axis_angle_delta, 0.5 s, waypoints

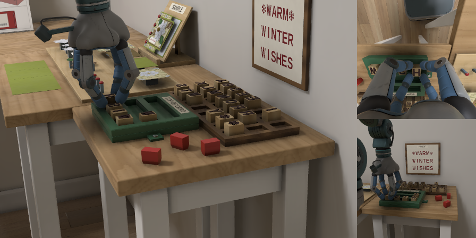R 440 -140 45, 8 -1 -100, 76 65 6, 30, tips 0 -24 157, 24 0 158, 0 24 157, -24 0 158. Base. Camera 155 -1108 337, 38 86 -33, 91 -41 -4

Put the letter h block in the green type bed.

position: 0.0 0.0 0.0; gripper: 3.5; thumb: 0.0 -0.3 0.0; index: 0.3 0.0 -0.1; middle: 0.0 0.1 0.0; ring: -0.3 0.0 0.0
base: 0.0 0.0 0.0
